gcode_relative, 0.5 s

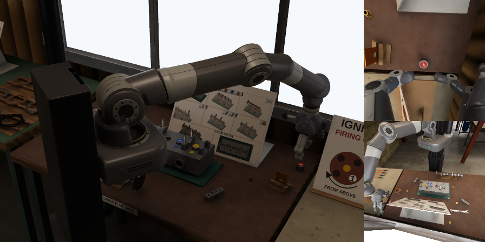R 786 26 82, -1 0 -100, 86 50 0, 44, tips 0 -35 158, 30 124 157, 0 32 160, -30 124 157. Base. Camera -316 -1042 1078, 41 76 -51, 88 -47 0

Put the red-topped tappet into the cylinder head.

G91 G1 X-0.2 Y-0.2 Z-13.4 A0.0 B0.0 C0.0 S43.9
